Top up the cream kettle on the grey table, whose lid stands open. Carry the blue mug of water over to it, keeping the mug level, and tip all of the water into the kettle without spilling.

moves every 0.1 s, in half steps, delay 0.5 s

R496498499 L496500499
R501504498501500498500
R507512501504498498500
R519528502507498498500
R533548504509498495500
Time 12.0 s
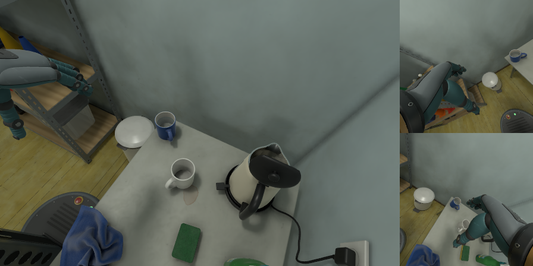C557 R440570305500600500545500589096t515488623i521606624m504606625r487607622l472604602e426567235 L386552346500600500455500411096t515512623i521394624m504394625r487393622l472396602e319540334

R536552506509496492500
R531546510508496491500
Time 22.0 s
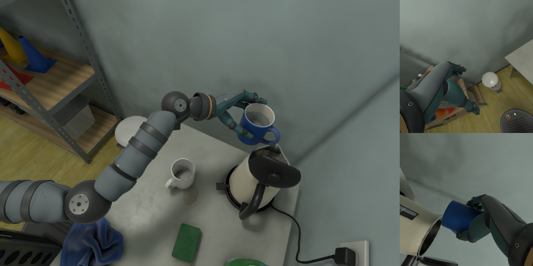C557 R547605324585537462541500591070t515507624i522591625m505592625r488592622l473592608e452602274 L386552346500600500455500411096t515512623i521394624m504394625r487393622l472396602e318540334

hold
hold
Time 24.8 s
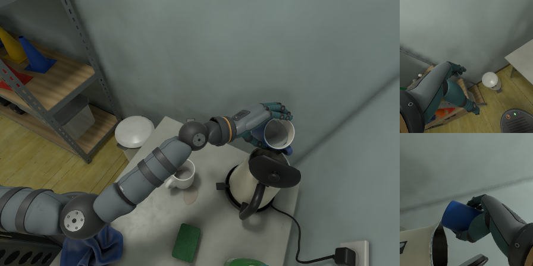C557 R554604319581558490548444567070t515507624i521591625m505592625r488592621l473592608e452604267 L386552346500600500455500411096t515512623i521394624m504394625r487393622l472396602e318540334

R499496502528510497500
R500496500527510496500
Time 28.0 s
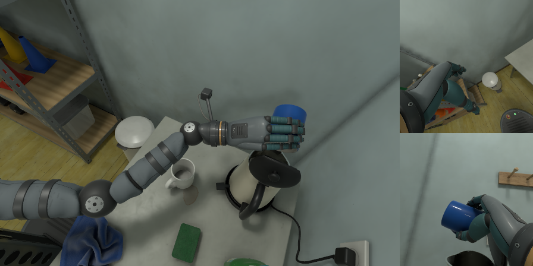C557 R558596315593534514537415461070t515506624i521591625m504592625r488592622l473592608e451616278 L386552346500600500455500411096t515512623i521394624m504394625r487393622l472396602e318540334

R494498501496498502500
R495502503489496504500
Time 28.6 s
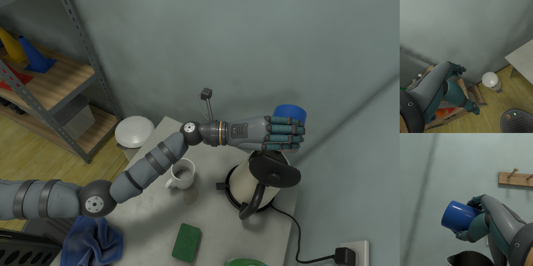C557 R558596316593535514538415462070t515506624i521591625m504592625r488592622l473592608e451616278 L386552346500600500455500411096t515512623i521394624m504394625r487393622l472396602e318540334

R488508511451484512500l500497501
R487502510451484509500
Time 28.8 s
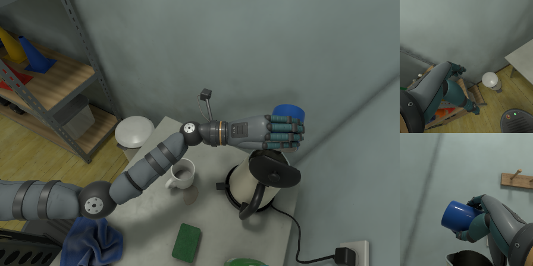C557 R558598317592538513540413471070t515506624i521591625m504592625r488592622l473592608e451615276 L386552346500600500455500411096t515512623i521394624m504394625r487393622l472396602e318540334

R483500512451484506500l500496501
R478498511451484506500
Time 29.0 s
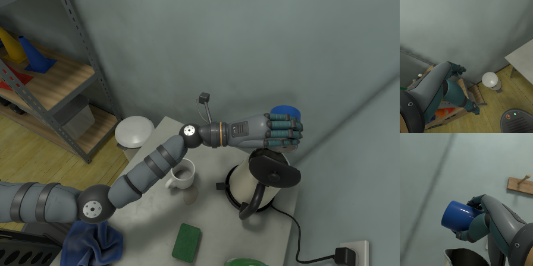C557 R557599317590542512544412481070t515506624i521591625m504592625r488592622l472594608e451615275 L386552346500600500455500411096t515512623i521394624m504394625r487393622l472396602e318540334

R473494511448486507500
R469492513449486505500
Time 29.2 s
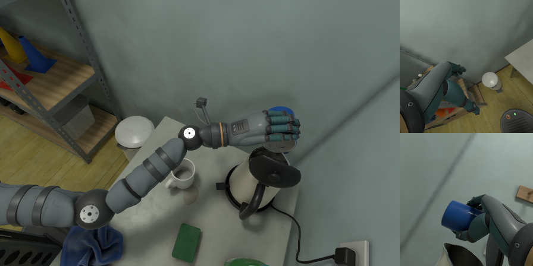C557 R557602319586550508550413505070t515506624i521591625m504592625r487592622l472592608e452613271 L386552346500600500455500411096t515512623i521394624m504394625r487393622l472396602e318540334

R461494520449486505500
R455494523448488504500
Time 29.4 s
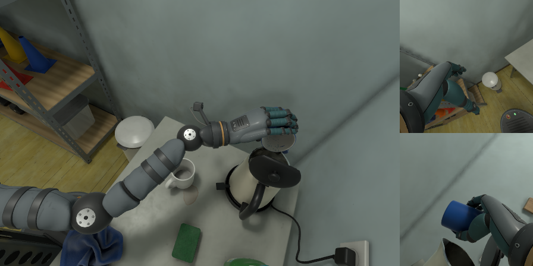C557 R556602320585553505551416520070t515506624i521591625m504592625r487592622l472592608e452612270 L386552346500600500455500411096t515512623i521394624m504394625r487393622l472396602e318540334

R446496528448490501500
R438498535448492501500
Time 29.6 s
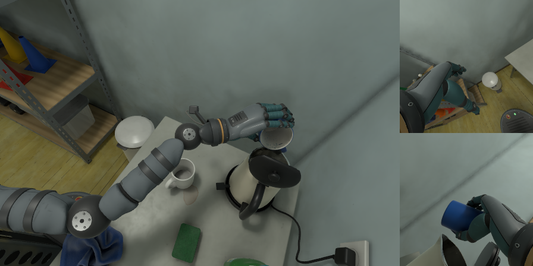C557 R553602321583556497551426543070t516506624i521591625m504592625r487591622l472590609e452608267 L386552346500600500455500411096t515512623i521394624m504394625r487393622l472396602e318540334

R427504542449494502500r501493500l502497501
R417510548450496501500e504494529
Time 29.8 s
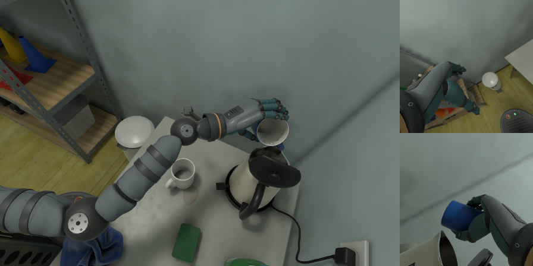C557 R549602323582556491550437559070t516506624i521591625m504592625r487591622l471590609e452607266 L386552346500600500455500411096t515512623i521394624m504394625r487393622l472396602e318540334

R406518552456500500500e502500538
R399526557463506501500e501506552
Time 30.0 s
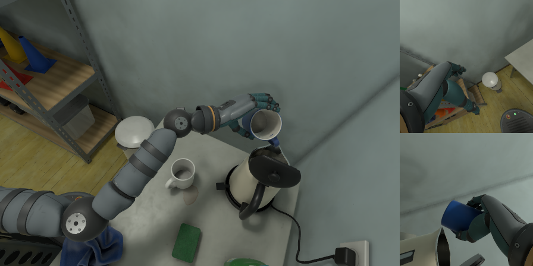C557 R543602326582554483548450572070t516506624i521591625m504592625r487591622l471590609e452606266 L386552346500600500455500411096t515512623i521394624m504394625r487393622l472396602e318540334

R398538559470512502500t500548488l501498500e498512566
R399544557479514501500e495512576
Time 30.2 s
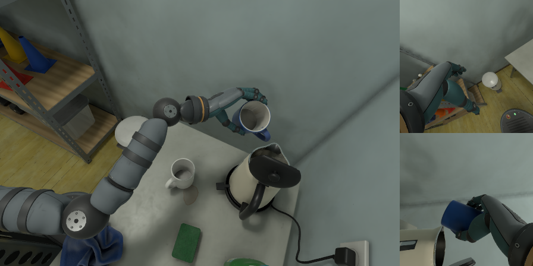C557 R536602331582551474546466582070t516506625i521591625m504592625r487591622l472590609e452605269 L386552346500600500455500411096t515512623i521394624m504394625r487393622l472396602e319540334

R403552555486518501500
R406556552492520501500
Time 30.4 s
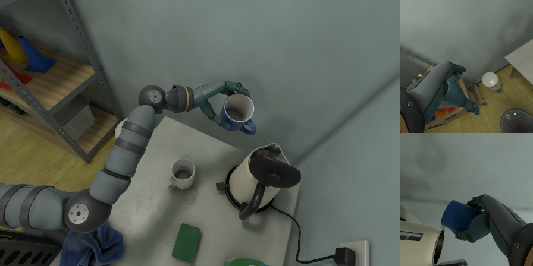C557 R526604336582546466546481587070t517506625i521591625m504592625r488591622l472590609e452605272 L386552346500600500455500411096t515512623i521394624m504394625r487393622l472396602e319540334

R410566550494520501500
R414574549497520500500
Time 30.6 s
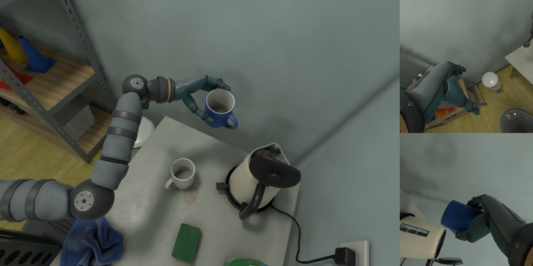C557 R515609342581541458549492587070t517506625i521591625m504592625r488591622l472590609e452606279 L386552346500600500455500411096t515512623i521394624m504394625r487393622l472396602e319540334

R422584542499520502500t499548488l502498501
R433592535499518502500
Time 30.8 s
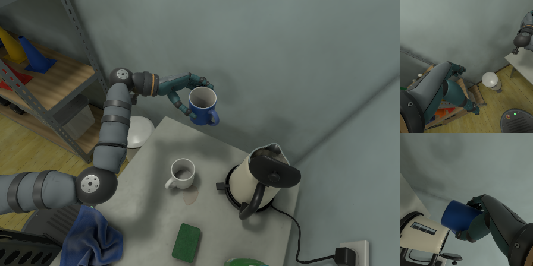C557 R506613347579539452553496585070t517506625i521591625m504592625r488591622l472590608e452607283 L386552346500600500455500411096t515512623i521394624m504394625r487393622l472396602e319540334

R450600526500512500500
R465604518500508500500
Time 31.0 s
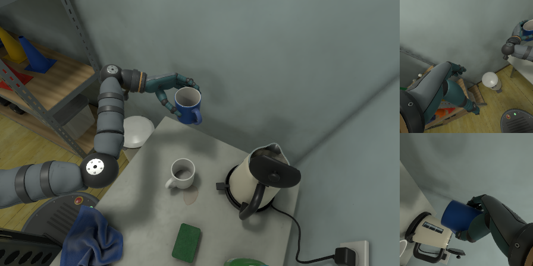C557 R494622354573538444561499579070t517506625i521591625m504592625r488591622l472590608e448611297 L386552346500600500455500411096t515512623i521394624m504394625r487393622l472396602e319540334

R481590508e471536523
R490570502e480524515
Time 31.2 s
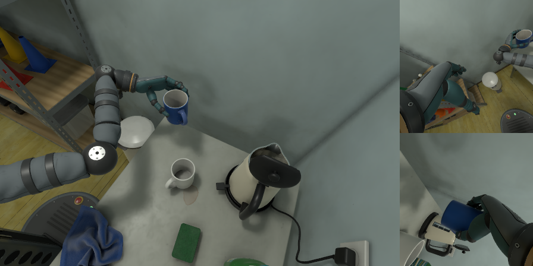C557 R485631359569538438567500574070t517506625i521591625m504592625r488591622l472590609e444616305 L386552346500600500455500411096t515512623i521394624m504394625r487393622l472396602e319540334

R496550499500500500500
R496536499
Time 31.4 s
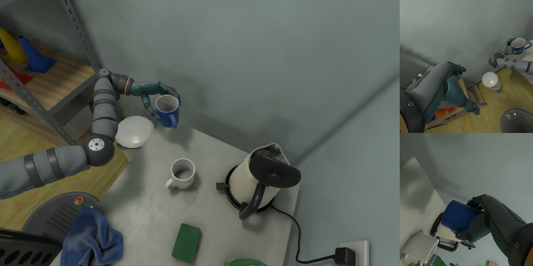C557 R480640361566538435570500571070t517506625i521591625m504592625r488591622l472590609e441618309 L386552346500600500455500411096t515512623i521394624m504394625r487393622l472396602e319540334

R497522500t498548488l501499500
R497512500
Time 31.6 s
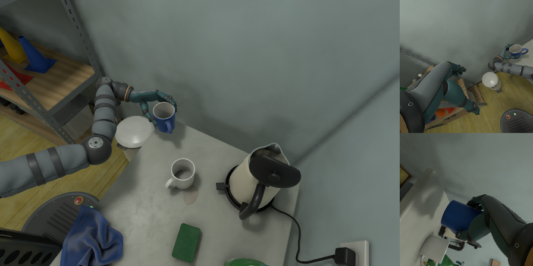C557 R477654363564538433572501569070t517506625i521591625m504592625r488591622l472590609e436626313 L386552346500600500455500411096t515512623i521394624m504394625r487393622l472396602e319540333

hold
Rr501493500l501497501
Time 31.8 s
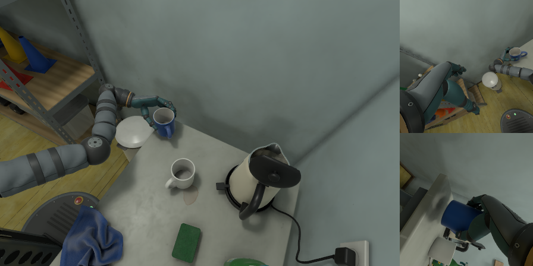C557 R476660363564538433572501569070t517506625i521591625m504592625r488591622l472590609e434628313 L386552346500600500455500411096t515512623i521394624m504394625r487393622l472396602e319540334

hold
hold
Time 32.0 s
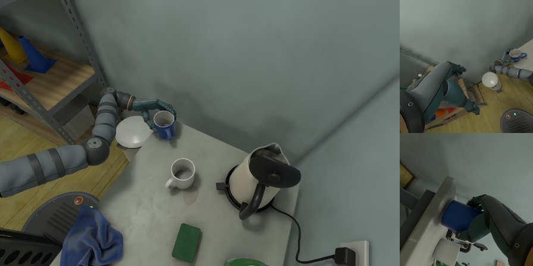C557 R476663363564538433572501569070t516506625i521591625m504592625r488591622l472590609e433629314 L386552346500600500455500411096t515512623i521394624m504394625r487393622l472396602e319540334

hold
hold
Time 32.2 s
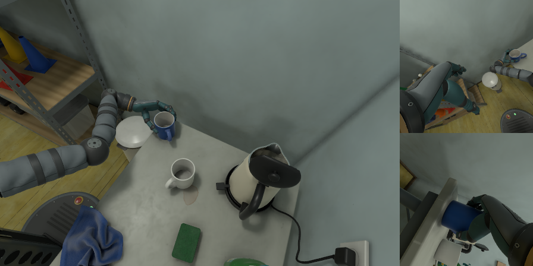C557 R476664363564538433572501569070t515506624i521591625m504592625r488592622l472591608e433630314 L386552346500600500455500411096t515512623i521394624m504394625r487393622l472396602e319540334

R500496497
hold
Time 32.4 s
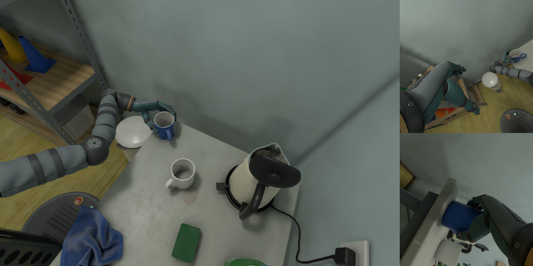C557 R476664363564538433572501569070t515506624i521591625m504592625r488592622l472591608e433630314 L386552346500600500455500411096t515512623i521394624m504394625r487393622l472396602e319540334

hold
hold
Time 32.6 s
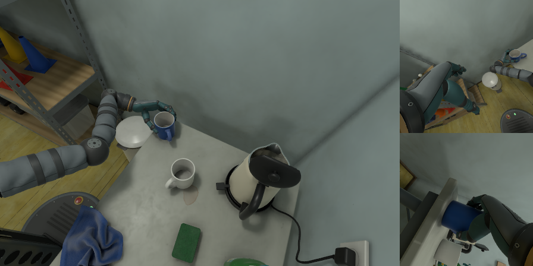C557 R476664363564538433572501569070t515506624i521591625m504592625r488592622l472591609e433630314 L386552346500600500455500411096t515512623i521394624m504394625r487393622l472396602e319540334

R498498499t499537493i499481499m500489499r500495500l501499500
Rt499513500i500494501m500496500r500498500
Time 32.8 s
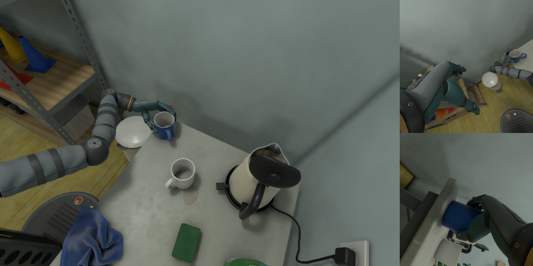C557 R476664363564538433572501569070t515506624i521591625m504592625r488592622l472591609e433630314 L386552346500600500455500411096t515512623i521394624m504394625r487393622l472396602e319540334

Rt500499500i500501500m500501500r500501500l500501500
Rt500499500i500501500m500501500r500501500
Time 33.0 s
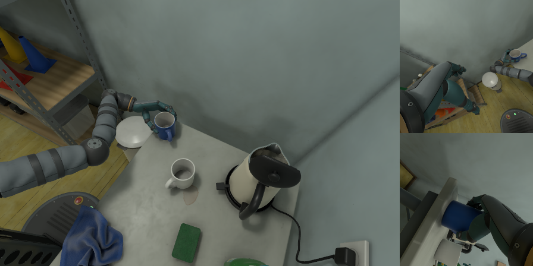C557 R477664363564538433572501569070t515506624i521591625m504592625r488592622l472591609e433630314 L386552346500600500455500411096t515512623i521394624m504394625r487393622l472396602e319540334

Rt500499500i500502500m500502500r500502500l500501500
Rt500499500i500502500m500502500r500503500l500502499
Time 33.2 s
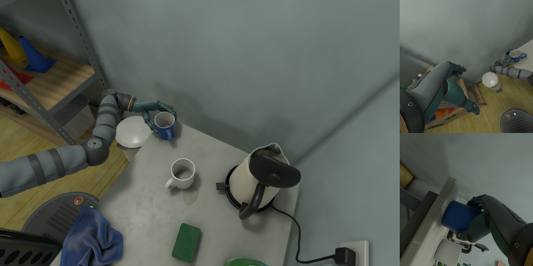C557 R477664363564538433572501569070t515506624i521591625m504592625r488592622l472591609e433630314 L386552346500600500455500411096t515512623i521394624m504394625r487393622l472396602e319540334

Rt500495499i500505500m500506500r500506500l500505498
Rt500489499i500509500m500510500r500509500l500508496
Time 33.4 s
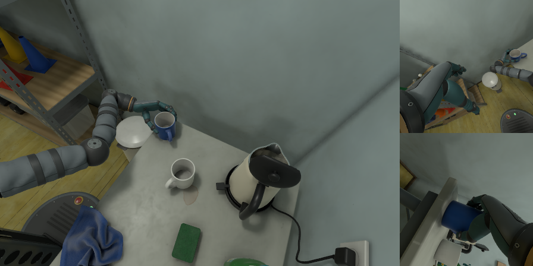C557 R477664363564538433572501569073t515504624i521592626m504593625r488592622l472591608e433630314 L386552346500600500455500411096t515512623i521394624m504394625r487393622l472396602e319540334

Rt500488500m500510500r500508500l500510495
Rt500493500i500505499r500507500l500506497
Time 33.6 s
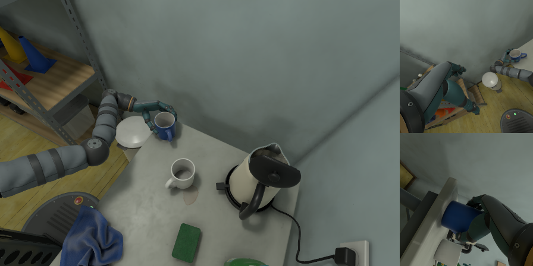C557 R477664363564538433572501569075t515503624i521593625m504594625r488593622l472592608e433630314 L386552346500600500455500411096t515512623i521394624m504394625r487393622l472396602e319540334

R496498499t500498500
R492496504t500497499i500503499l499506497
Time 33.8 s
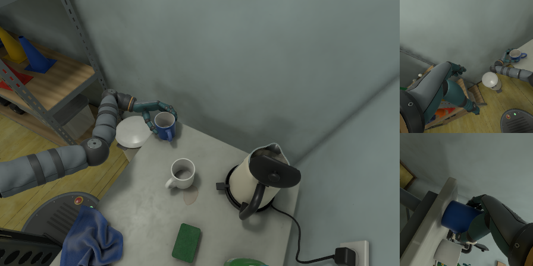C557 R477664363564538433572501569077t515503624i521594625m504595625r488595622l472592608e433630314 L386552346500600500455500411096t515512623i521394624m504394625r487393622l472396602e319540334

R487492510t500497499
R478482521
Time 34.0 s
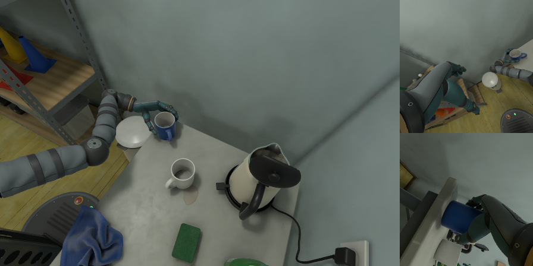C557 R477664363564538433572501569091t515495624i521602625m504602626r488601622l472596606e433630314 L386552346500600500455500411096t515512623i521394624m504394625r487393622l472396602e319540334

R469474529
R458464538
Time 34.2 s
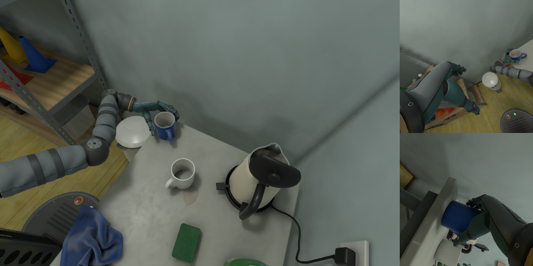C557 R477664363564538433572501569096t515491624i521602626m504606626r488606622l473600605e433630314 L386552346500600500455500411096t515512623i521394624m504394625r487393622l472396602e319540334

R455452543
R455438546
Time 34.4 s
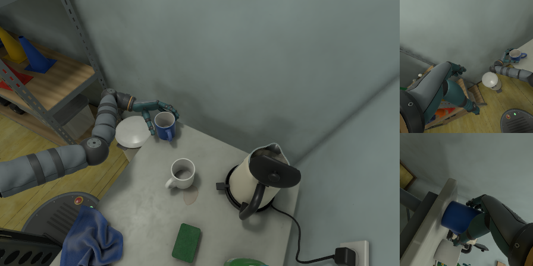C557 R475663364564538433572501569096t515489623i521604625m504606626r488607622l472603603e432629315 L386552346500600500455500411096t515512623i521394624m504394625r487393622l472396602e319540334

R459432541
R466436532
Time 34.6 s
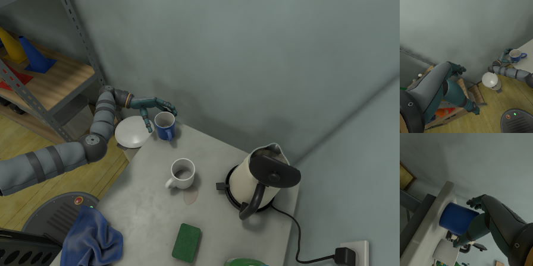C557 R472660368564538433572501569096t515488623i522606624m504606626r488607622l472605602e430628318 L386552346500600500455500411096t515512623i521394624m504394625r487393622l472396602e319540334

R474442523
R483458512
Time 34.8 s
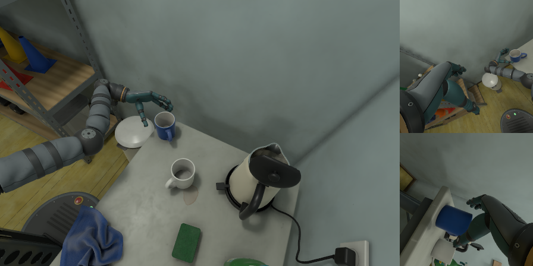C557 R467655373564538433572501569096t515488623i522606624m504606626r488607622l472605602e427626323 L386552346500600500455500411096t515512623i521394624m504394625r487393622l472396602e319540334

R491474505
R496488502
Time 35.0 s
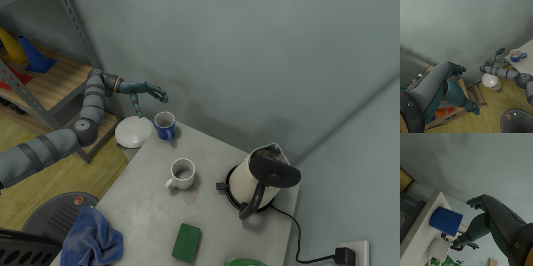C557 R463648378564538433572501569096t515488623i522606624m504606626r488607622l472605602e423622327 L386552346500600500455500411096t515512623i521394624m504394625r487393622l472396602e319540334

hold
R497498497
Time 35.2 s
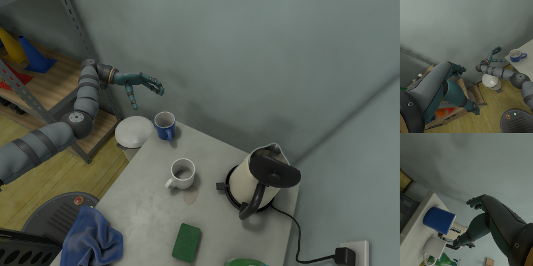C557 R460642381564538433572501569096t515488623i522606624m504606626r488607622l472605602e420619330 L386552346500600500455500411096t515512623i521394624m504394625r487393622l472396602e319540334

hold
hold
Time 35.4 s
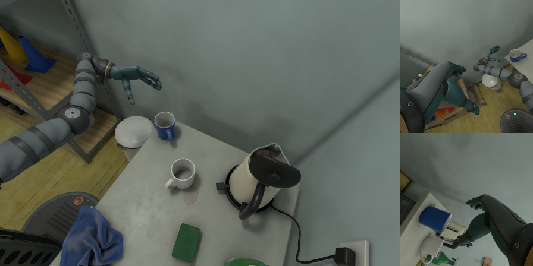C557 R459639381564538433572501569096t515488623i522606624m504606626r488607622l472605602e420618331 L386552346500600500455500411096t515512623i521394624m504394625r487393622l472396602e319540334

hold
hold
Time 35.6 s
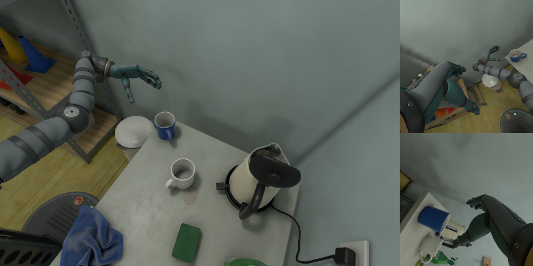C557 R459638382564538433572501569096t515488623i522606624m504606626r488607622l472605602e419617331 L386552346500600500455500411096t515512623i521394624m504394625r487393622l472396602e319540334

hold
hold
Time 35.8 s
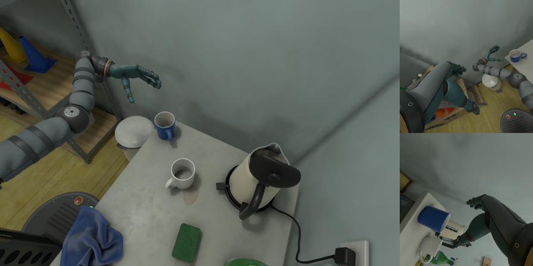C557 R459638382564538433572501569096t515488623i522606624m504606626r488607622l472605602e419617331 L386552346500600500455500411096t515512623i521394624m504394625r487393622l472396602e319540334

hold
hold
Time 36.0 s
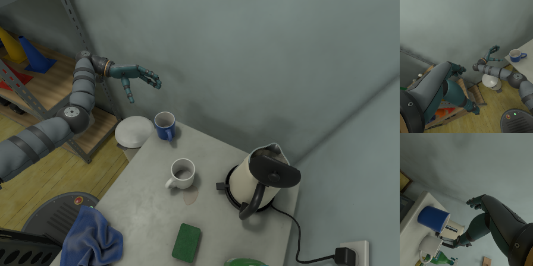C557 R459638382564538433572501569096t515488623i522606624m504606626r488607622l472605602e419617331 L386552346500600500455500411096t515512623i521394624m504394625r487393622l472396602e319540334

hold
hold
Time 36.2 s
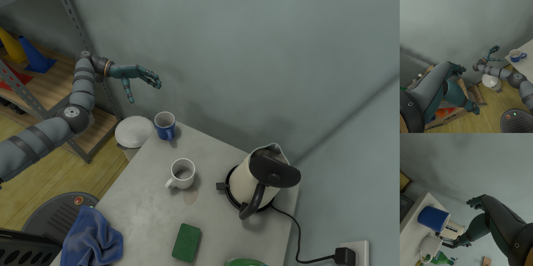C557 R459638382564538433572501569096t515488623i522606624m504606626r488607622l472605602e419617331 L386552346500600500455500411096t515512623i521394624m504394625r487393622l472396602e319540334

hold
hold
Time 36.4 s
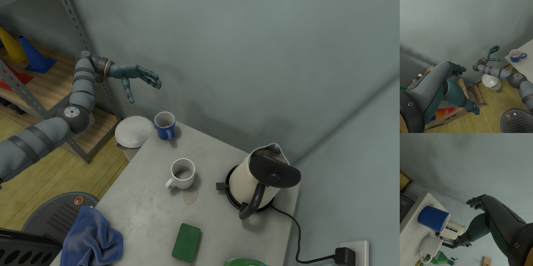C557 R459638382564538433572501569096t515488623i522606624m504606626r488607622l472605602e419617331 L386552346500600500455500411096t515512623i521394624m504394625r487393622l472396602e319540334

hold
hold
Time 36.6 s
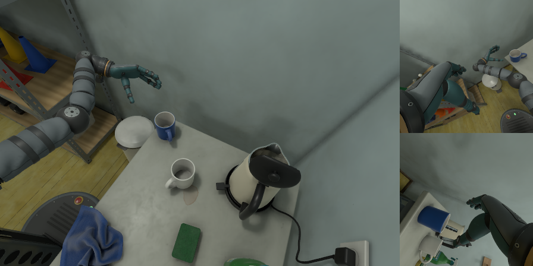C557 R459638382564538433572501569096t515488623i522606624m504606626r488607622l472605602e419617331 L386552346500600500455500411096t515512623i521394624m504394625r487393622l472396602e319540334

hold
hold
